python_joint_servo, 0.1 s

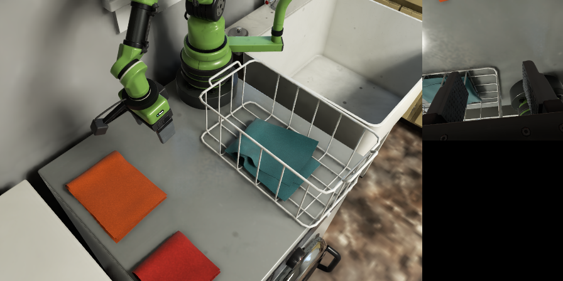R joints 25 37 104 -11 57 1, 270 -114 150, -12 12 -98, -70 -72 0, 67. Camera 787 1 752, -62 1 -79, 2 100 0
arm.servo_j([0.437, 0.651, 1.810, -0.184, 0.989, 0.012])
arm.gripper.move(0.067)

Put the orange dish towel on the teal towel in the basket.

arm.servo_j([0.589, 0.784, 1.672, -0.195, 0.912, -0.085])
